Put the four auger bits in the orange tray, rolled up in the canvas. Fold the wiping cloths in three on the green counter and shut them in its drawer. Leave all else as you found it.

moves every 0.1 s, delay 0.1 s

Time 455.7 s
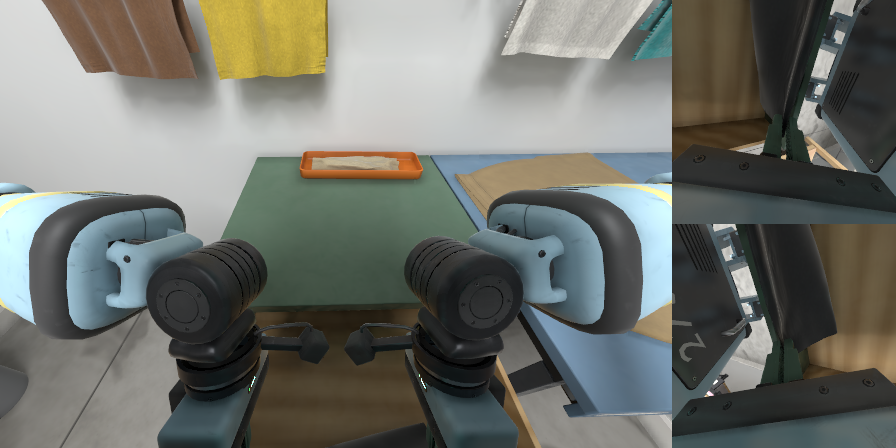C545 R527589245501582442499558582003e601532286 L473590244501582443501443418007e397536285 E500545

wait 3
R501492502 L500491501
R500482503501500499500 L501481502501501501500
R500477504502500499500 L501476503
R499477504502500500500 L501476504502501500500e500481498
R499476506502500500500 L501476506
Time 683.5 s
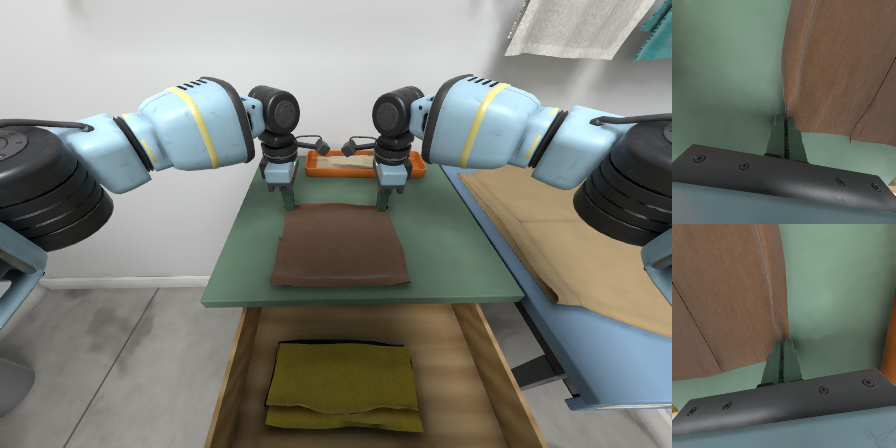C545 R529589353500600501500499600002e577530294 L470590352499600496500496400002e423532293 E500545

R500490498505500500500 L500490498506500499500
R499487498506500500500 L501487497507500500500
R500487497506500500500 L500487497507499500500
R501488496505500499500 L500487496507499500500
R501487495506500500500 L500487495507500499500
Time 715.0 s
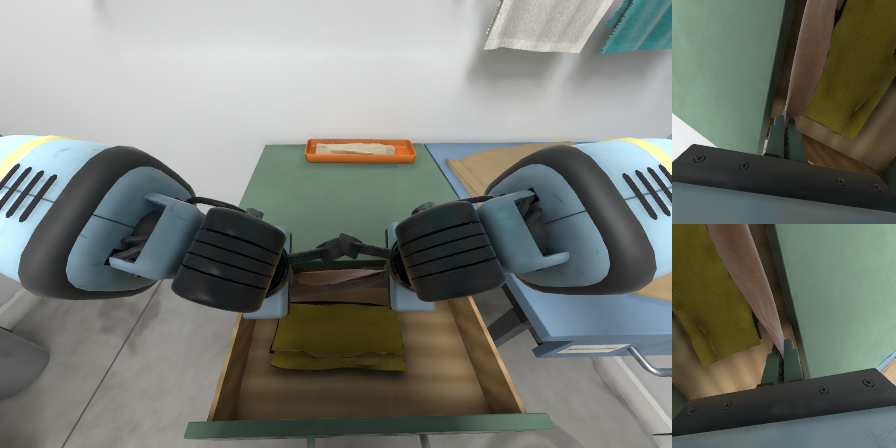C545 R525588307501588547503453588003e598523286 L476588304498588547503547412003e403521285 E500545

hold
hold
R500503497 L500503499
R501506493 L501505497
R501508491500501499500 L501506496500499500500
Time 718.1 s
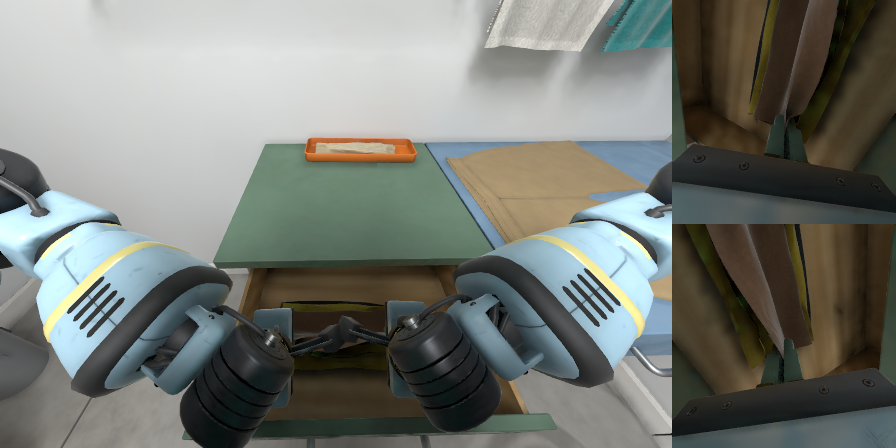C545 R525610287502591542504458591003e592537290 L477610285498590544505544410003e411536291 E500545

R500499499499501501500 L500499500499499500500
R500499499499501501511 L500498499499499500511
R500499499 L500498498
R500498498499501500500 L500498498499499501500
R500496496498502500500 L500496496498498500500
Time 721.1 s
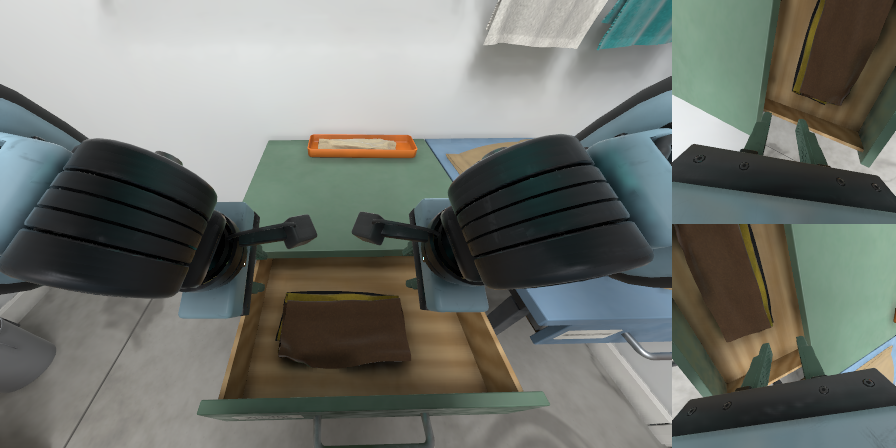C545 R529573299500590544500456590035e604516280 L470573296499590543501543410035e393516278 E500545

B475508500
hold
hold
hold
hold
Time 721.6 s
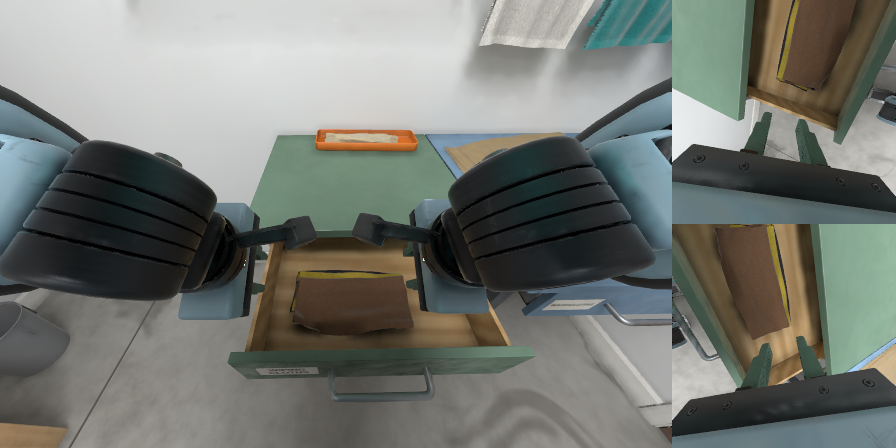C545 R529573299500590544500456590035e604516280 L470573296500590543501543410035e393516278 E500545

hold
hold
hold
R497502493497500500497
R494503485494500500500
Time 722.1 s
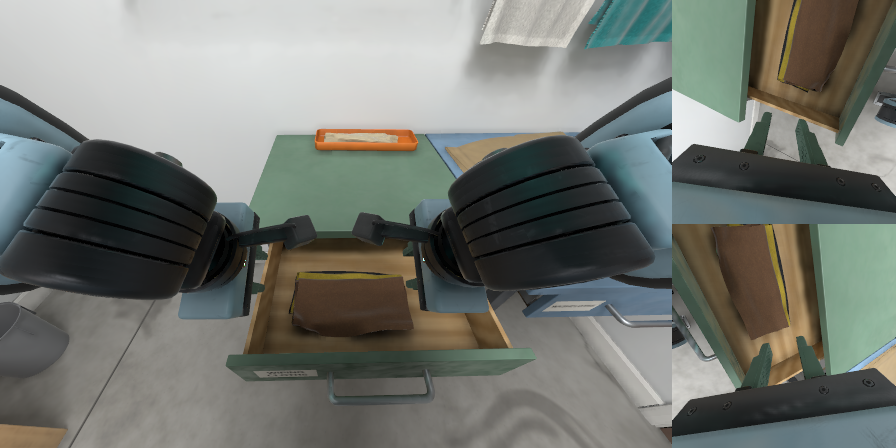C545 R529572299500590544500456590035e604516280 L470573296500590543501543410035e394516279 E500545

R492505482492500500500
R493506482492500500500
R494507482492500500500
R494507481492500500500
R493508481492499500500
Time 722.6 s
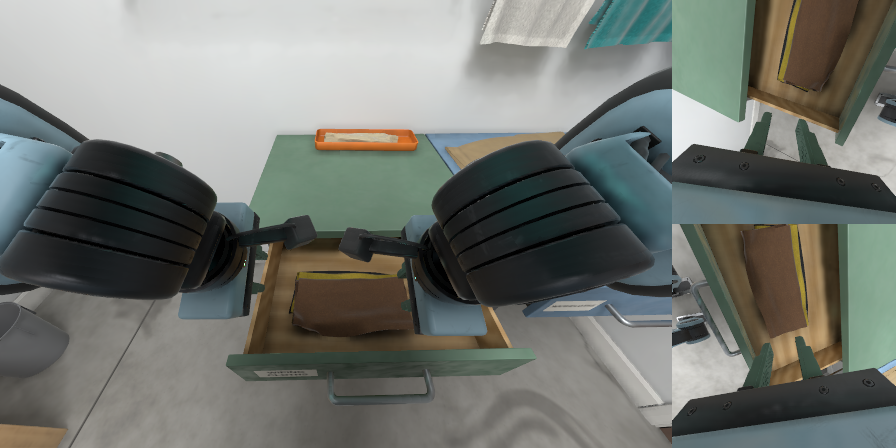C545 R525575290500595532500468595032e600517283 L470573296500590543501543410035e394516279 E500545

R494508481493499500497
R494509480493500500500
R494509479494500500500e490501505
R494510478494500500500e490501505
R494511477494500500500e489504506
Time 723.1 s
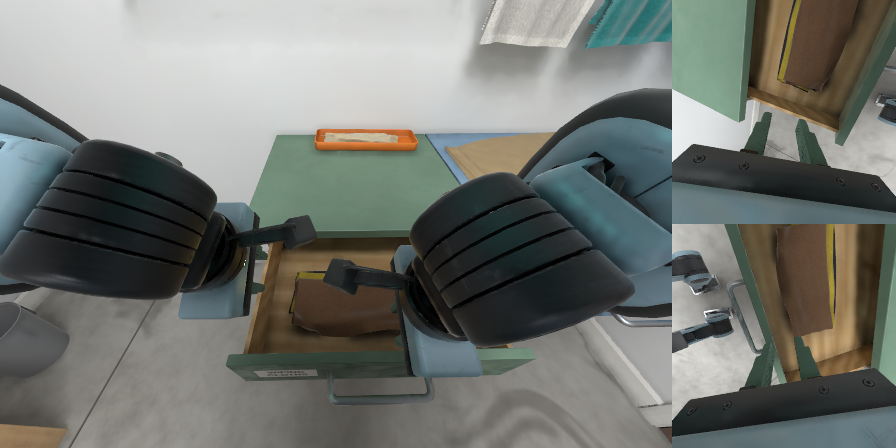C545 R521580278500598518500482598029e594519286 L470573296499590543501543410035e394516279 E500545

R495513477494500500500e488506506
R495514479494500500500
R496514483494500500500
R497514486494500500500
R499516490496500500500
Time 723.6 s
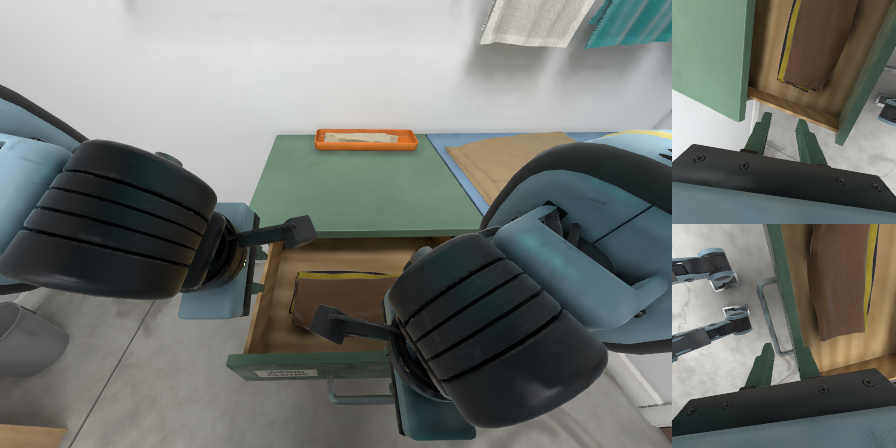C545 R519587267500600507500493600029e589524290 L470573296500590543501543410035e394516279 E500545

R500517493497500500500
R500518494
R500519495499500501500
R500521496498500501500
R500521497
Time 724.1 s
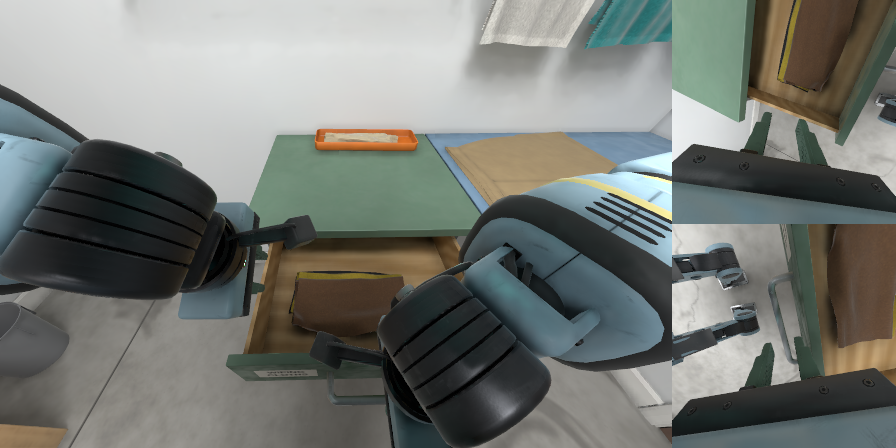C545 R518596264500600503500497600029e588529291 L470573296500590543501543410035e394516279 E500545

R500513499
hold
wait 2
R500500500
R500503500
R500509501
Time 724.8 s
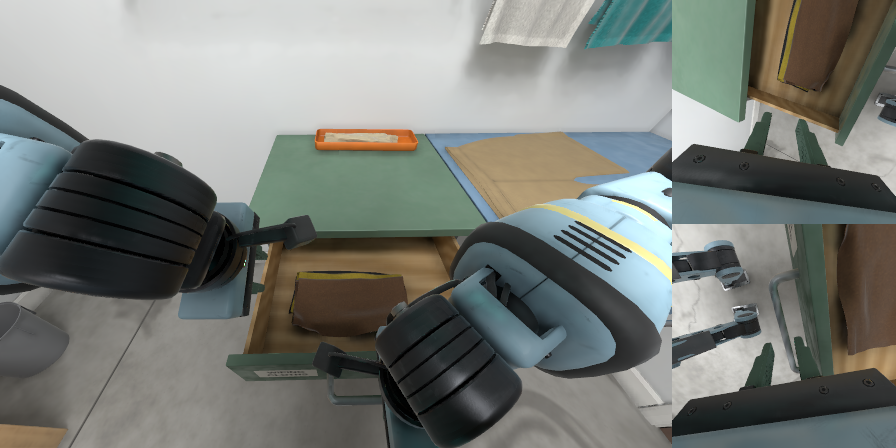C545 R519602263500600502500498600029e588534292 L470573296500590543501543410035e394516279 E500545

R499513501
R499514501
R499514501
R500514502e500505501
R500514502e498507500
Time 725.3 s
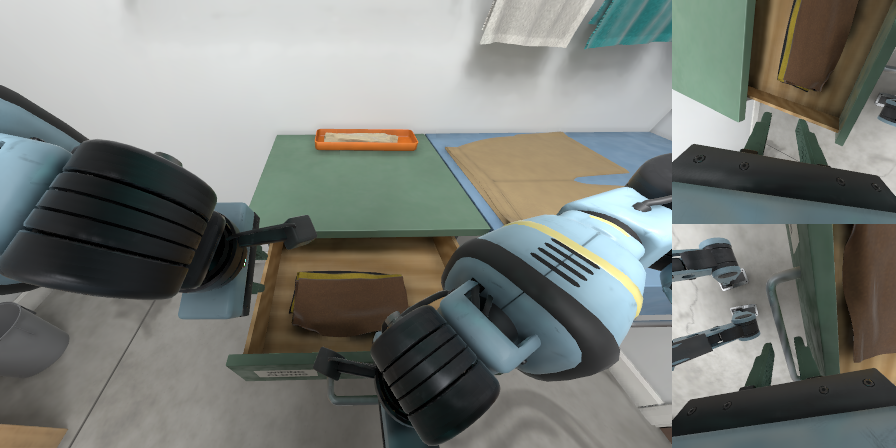C545 R518609264500600502500498600029e587539292 L470573296500590543501543410035e394516279 E500545

R500513502e499508500
R500511500
hold
hold
hold
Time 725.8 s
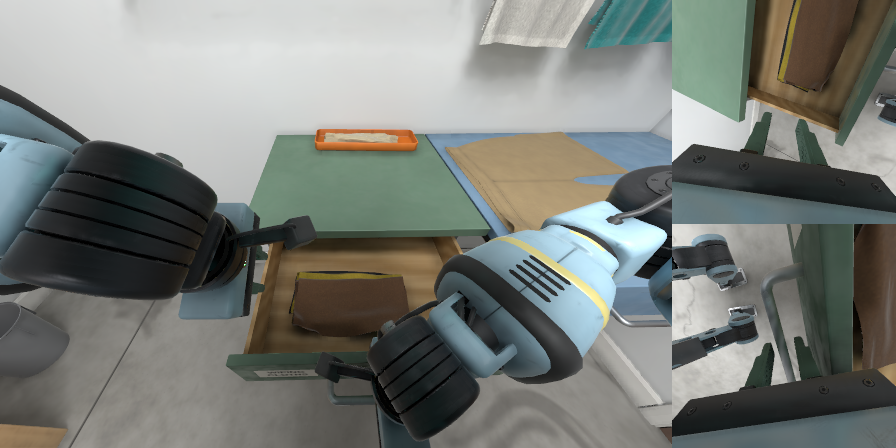C545 R519614264500600502500498600029e586542292 L470573296500590543501543410035e394516279 E500545

hold
hold
R499500501
hold
R500500501499500500500
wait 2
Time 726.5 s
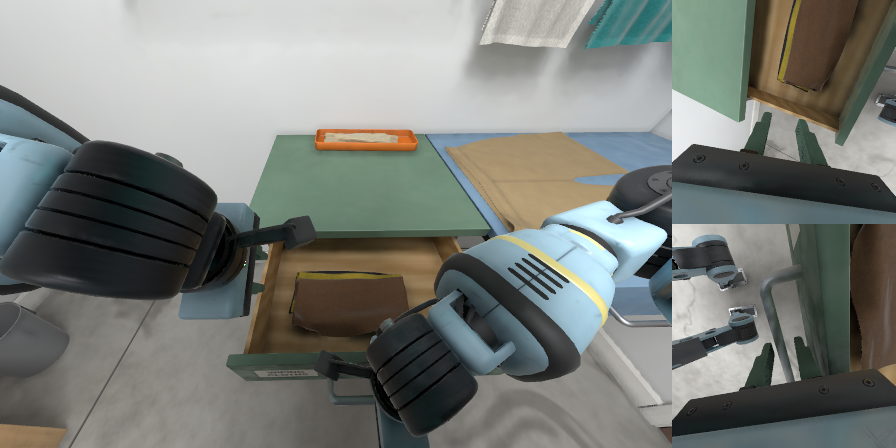C545 R518614265500600501500499600029e587542292 L470573296500590543501543410035e394516279 E500545

R500500500500500500485
hold
hold
hold
R500500500500500500486
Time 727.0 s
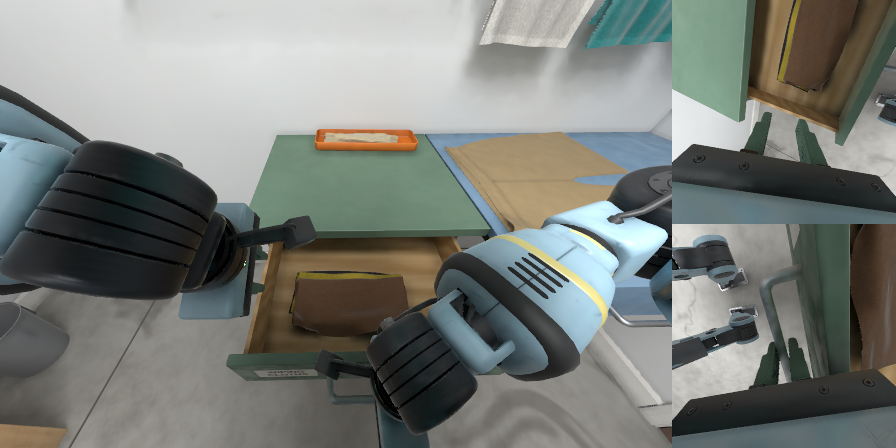C545 R518614264500600501500499600014e587542292 L470573296500590543501543410035e394516279 E500545

hold
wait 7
R500500502501501500500
R500500505
R500500508502502500500
R500500510
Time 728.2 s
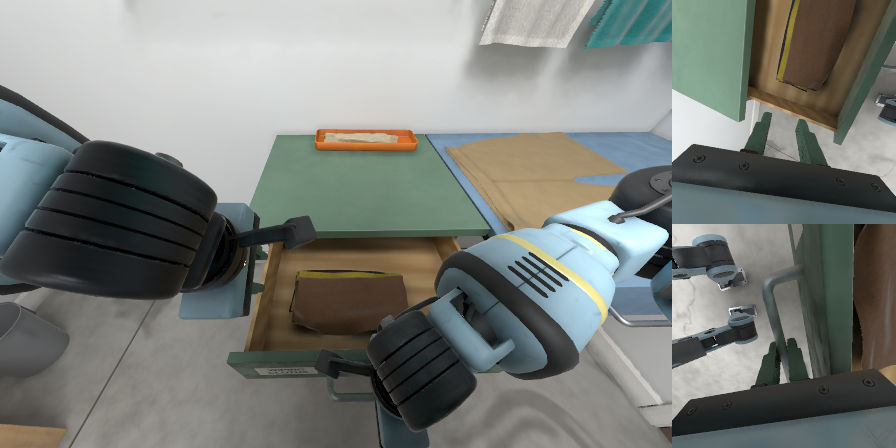C545 R518614265500600501499499600012e587542292 L470573296500590543501543410035e394516279 E500545

R500500511503502499500
R500499513504502499500
R500499515505502499500
R500499516505502500500
R500499517505502500500
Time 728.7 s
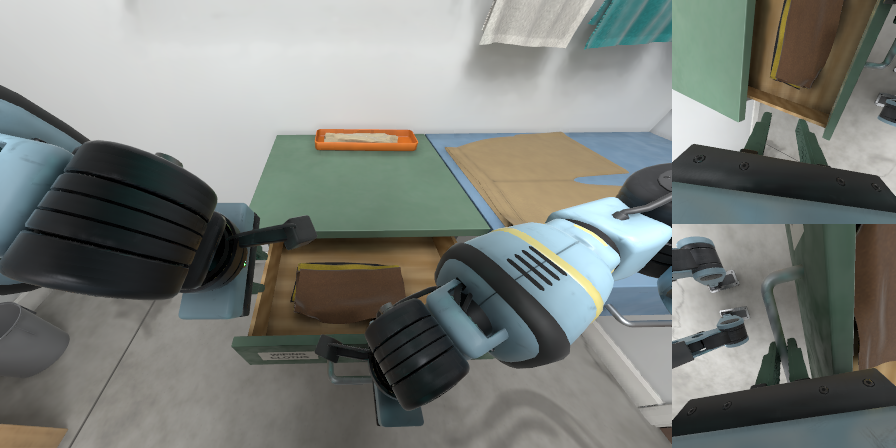C545 R518614272500600508499492600012e588540292 L470573296500590543501543410035e394516279 E500545

R500499519505502500500
R500499520505502499500
R500499521505502499500
R500500520505502500500
R500500520505502500500
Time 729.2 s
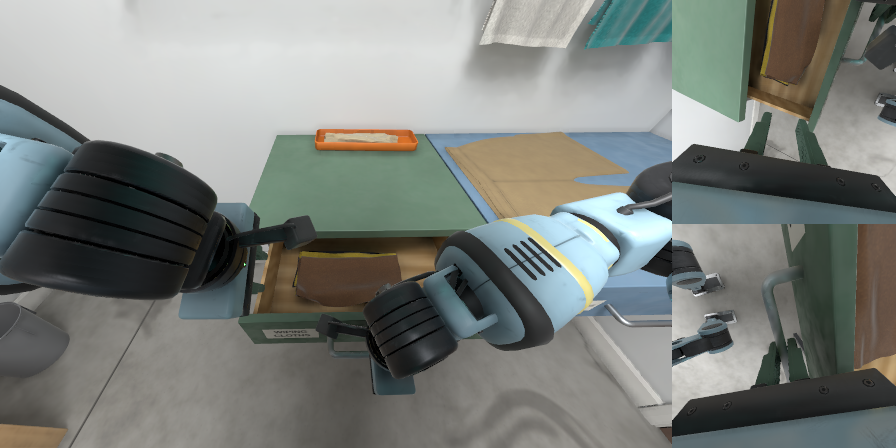C545 R518614283500599516499484599012e590539291 L470573296500590543501543410035e394516279 E500545

R501500518505502500500
R501500519505502500500
R501500518504502499500
R501499518505502499500
R501499518505502499500
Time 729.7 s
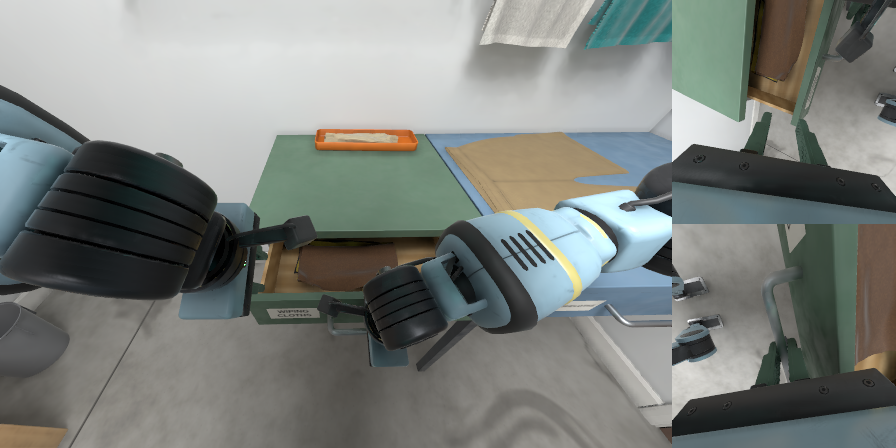C545 R518614292500597523499477597012e590539291 L470573296500590543501543410035e394516279 E500545

R501499518504502500500
R501499518504502500500
R501499518505502500500
R501499517505502499500
R501500517505502499500
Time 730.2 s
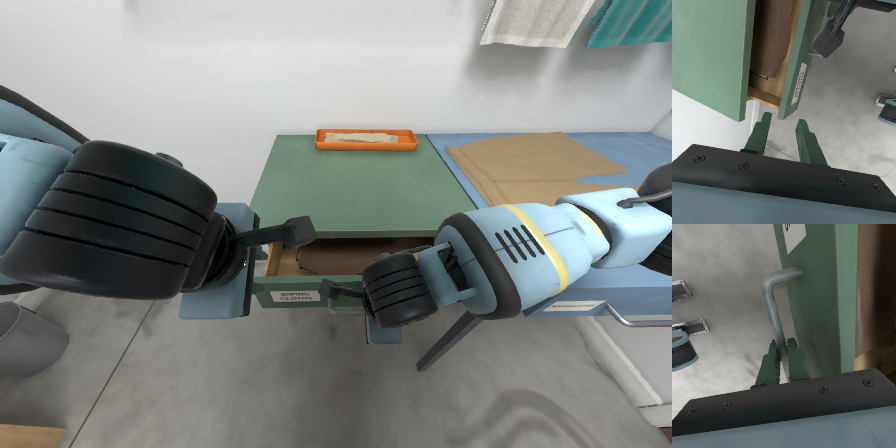C545 R518614301499595530499470595012e591539291 L470573296500590543501543410035e394516279 E500545

R501500517504502500500
R501500517504502500500
R501500516504502500500
R501500516504502500500
R501500516504502500500
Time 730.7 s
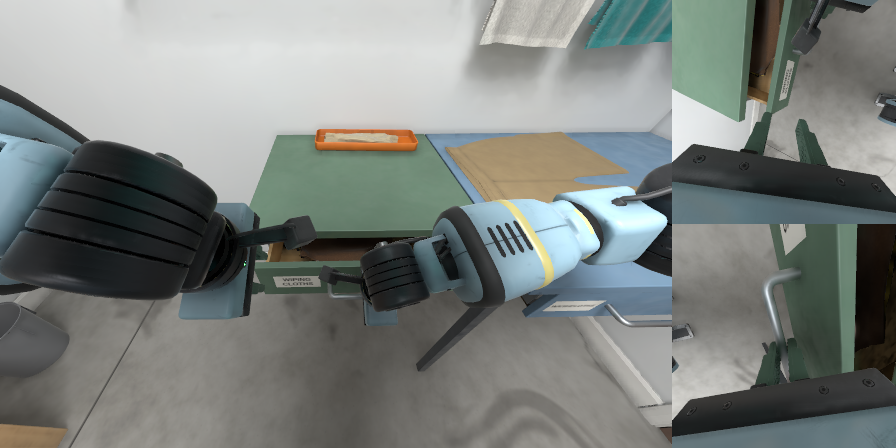C545 R518614309499593536499464593012e591539291 L470573296500590543501543410035e394516279 E500545

R501500516504502500500
R501500516
R501500515503502500500
R502500514504502500500
R502500512504502500500
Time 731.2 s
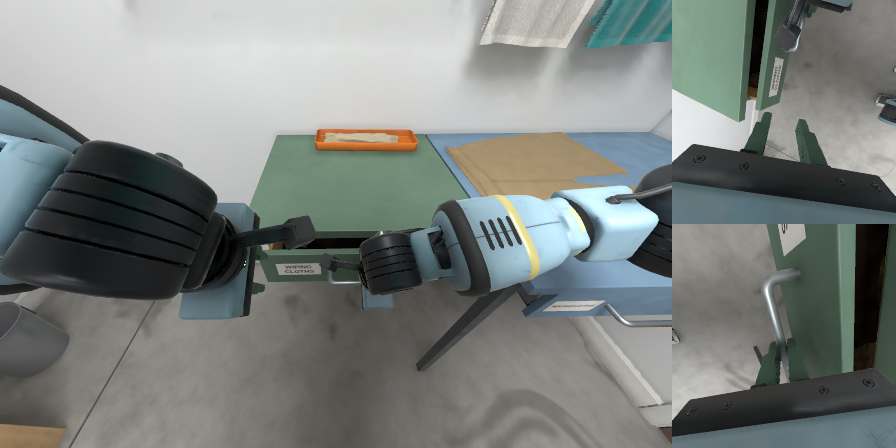C545 R518613318499591542499458591012e591540291 L470573296500590543501543410035e394516279 E500545

R502500511503503499500
R502500509502503499500
R502500507502502500500
R502500506502502500500
R502500505
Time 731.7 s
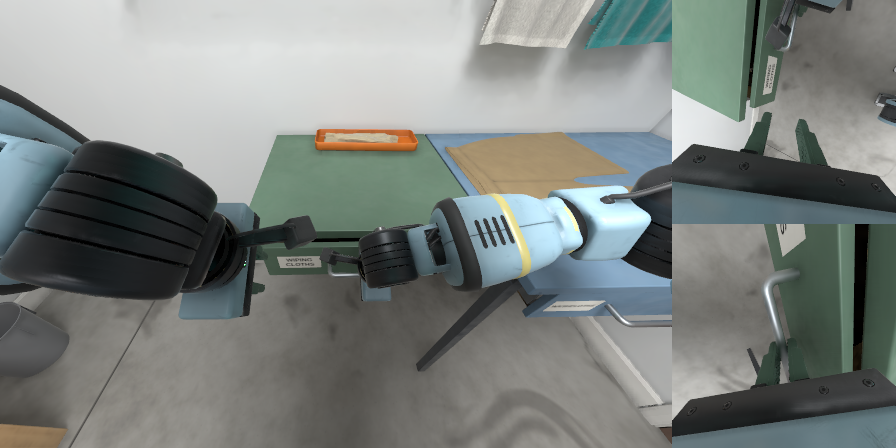C545 R518613322499589545499455589012e590540291 L470573296500590543501543410035e394516279 E500545

hold
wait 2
R502500501
R502500503
R501500504501503500500
R501500505
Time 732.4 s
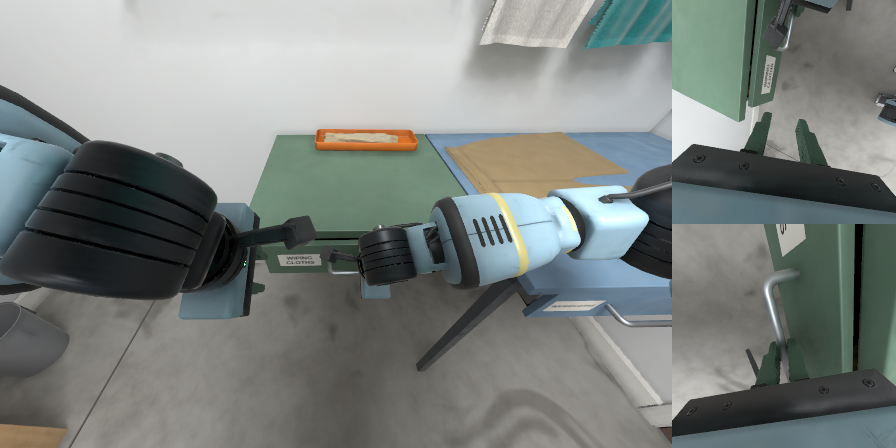C545 R518613323499589545499455589012e590540291 L470573296500590543501543410035e394516279 E500545

R501500504
R501500503
R501500500500503500500
R500499499500500500500
R501500495499501500500
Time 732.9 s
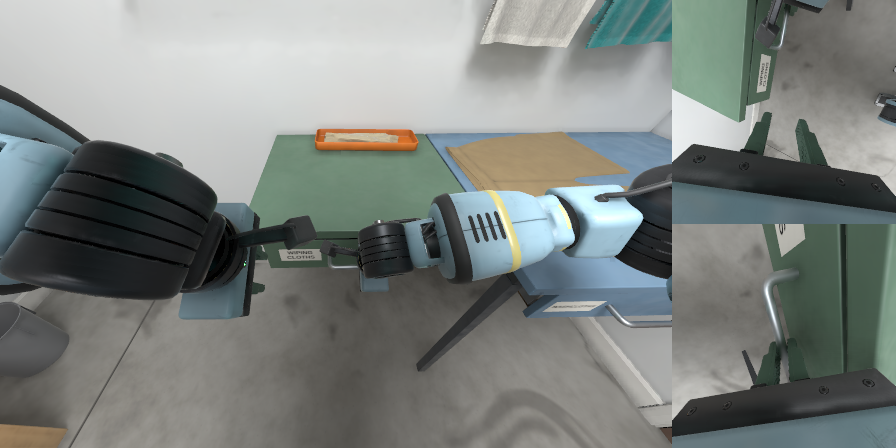C545 R518613327500588547499453588012e589540291 L470573296500590543501543410035e394516278 E500545

hold
R501500494
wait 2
R501500494499502500500
R501500494499503501500
R501500495
hold
R501500496
hold
R501500497
hold
R501500497
R501500498
hold
R501500499
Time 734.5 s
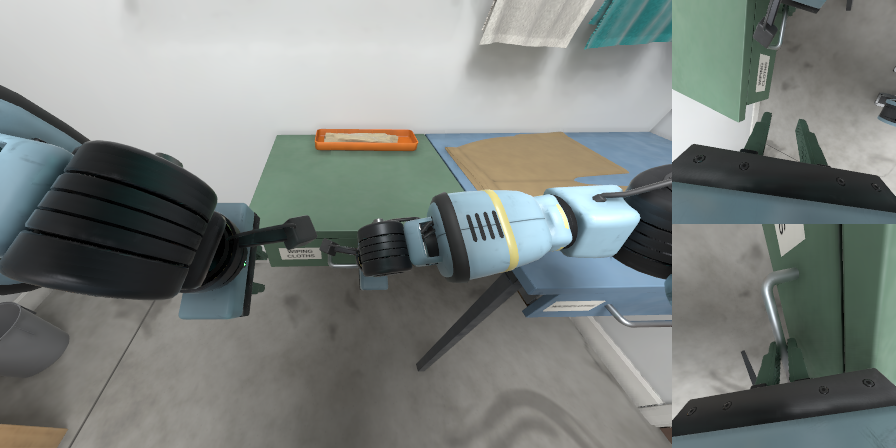C545 R518613328500588547499453588012e589540291 L470573296500590543501543410035e394516279 E500545

R501500499499503501500
hold
R501500500
hold
R501500501
hold
hold
R500500500500500500500
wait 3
R500500500500500500500
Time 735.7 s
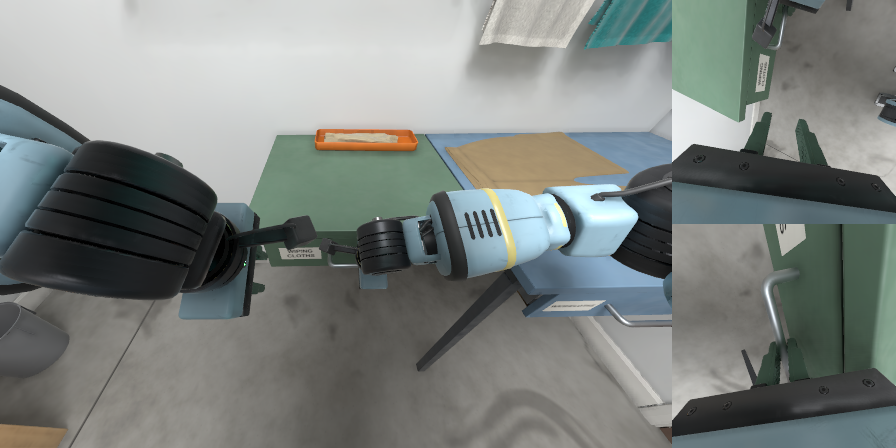C545 R518613328501588547498453588012e589540292 L470573296500590543501543410035e394516279 E500545

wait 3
R500500500500500500508
R500500500500502501500
R500500501500503501510
R500500501500503501507
R499501498500501501507
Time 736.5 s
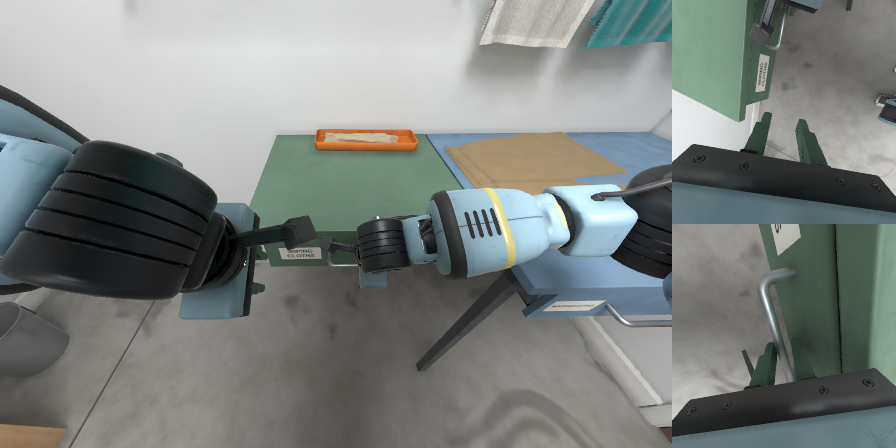C545 R518613329501588547501453588019e589541292 L470573296500590543501543410035e394516279 E500545

hold
hold
R500498497
R500494496
R500489494
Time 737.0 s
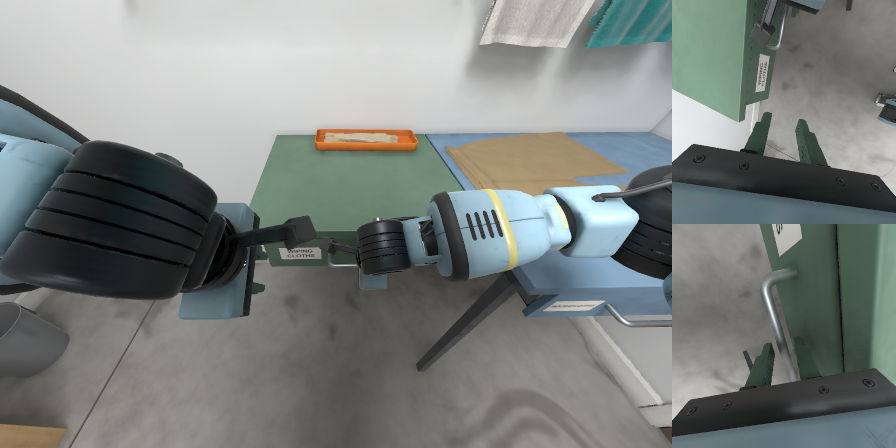C545 R518612327501588547502453588029e589540291 L470573296500590543501543410035e394516279 E500545

R501484492500500499503
R501481491
R500481489500500500504
R502481489
R503481489499500500505e505486497
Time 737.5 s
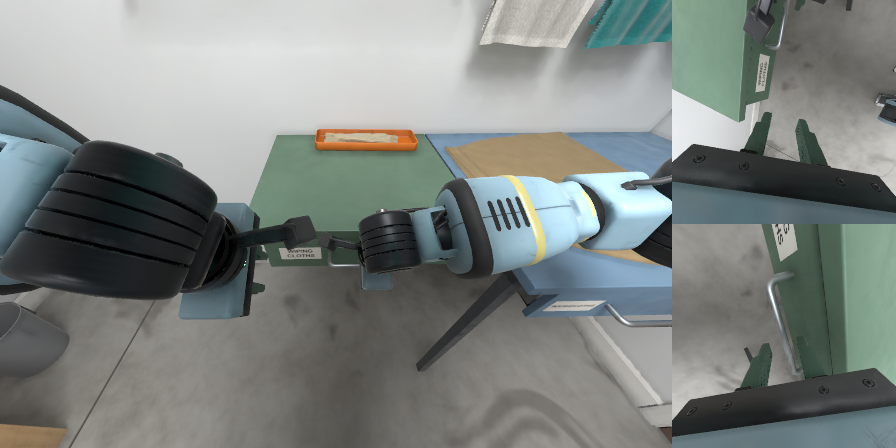C545 R518604323501588547501453588036e591536291 L470573296500590543501543410035e394516279 E500545

R506481488e507485496
R509480487499500500504
R511479486
R512478486500500500505
R512480485
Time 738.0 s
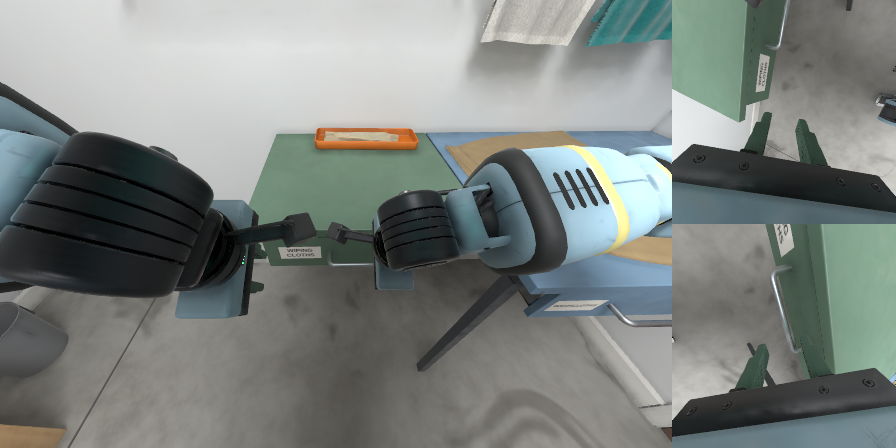C545 R523590315500589546502454589050e597527287 L470572296500590543501543410035e393516278 E500545

R511479485500500500503
R508480485499500500500
R507480484499500500504
R507481483e507485492
R507481482499501500503
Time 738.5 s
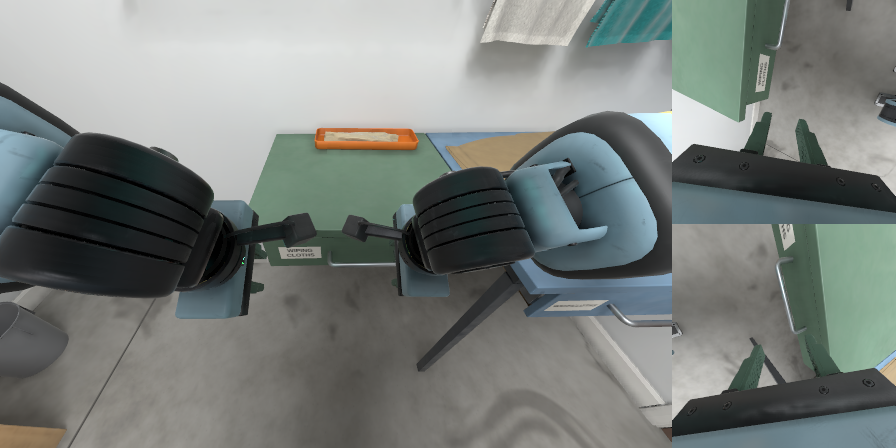C545 R527581307500589545502455589057e602522283 L470572296500590543501543410035e393516278 E500545

R506481482
R505482481
R503487487
hold
hold
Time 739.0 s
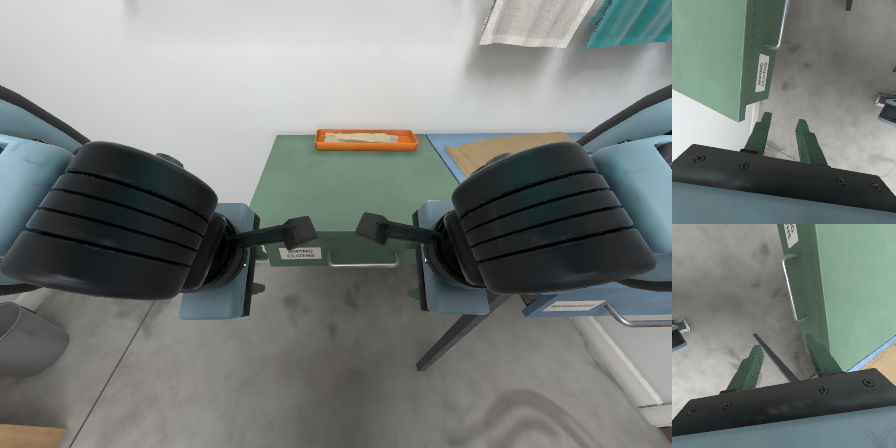C545 R529573299500590545503455589060e605517280 L470573296500590543501543410035e394516279 E500545

hold
hold
hold
hold
hold
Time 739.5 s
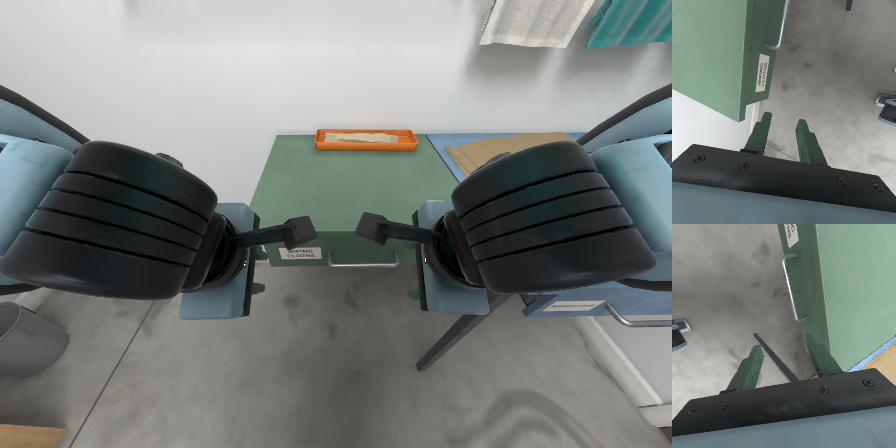C545 R529573299500590544503456590060e605517280 L470573296500590543501543410035e394516279 E500545

hold
hold
hold
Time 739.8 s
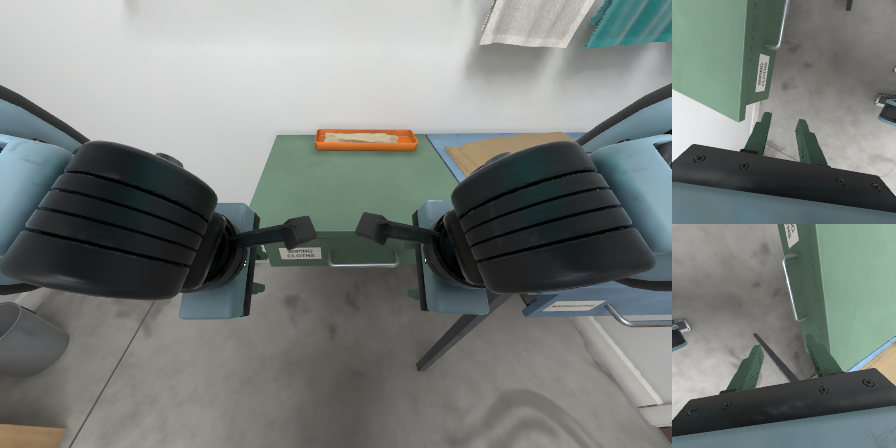C545 R529573299500590544503456590060e605517280 L470573296500590543501543410035e394516279 E500545

hold
hold
hold
hold
hold
R501500500
hold
R500500500
done
